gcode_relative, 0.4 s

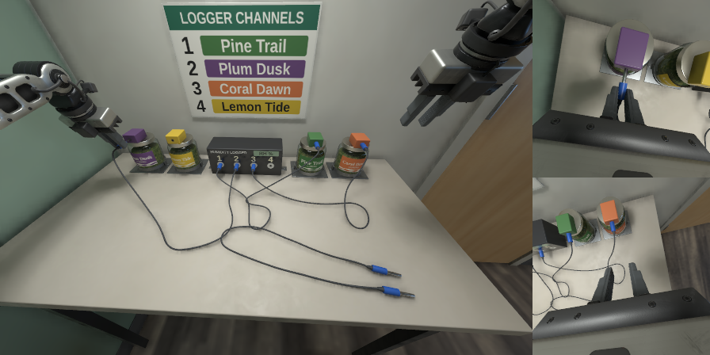R 505 -281 1094, 40 0 -92, 2 -100 0, 28. L 590 491 965, 38 1 -93, 1 -100 0, 13. Base. Camera 125 5 1229, 78 5 -63, 6 -100 0

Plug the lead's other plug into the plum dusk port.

T2 G91 G1 X26.3 Y0.1 Z0.3 A0.0 B0.0 C0.0 S0.0
